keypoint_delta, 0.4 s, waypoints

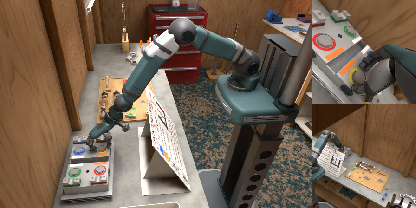R -225 751 720, 0 100 0, -96 0 -27, 42, tips 15 18 125, 24 75 125, 7 75 125. Base. Camera 846, 1 58 81, 100 -2 0

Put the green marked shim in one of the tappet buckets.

R500472500496499498505499501t500500500i500500500m500500500 B500500500
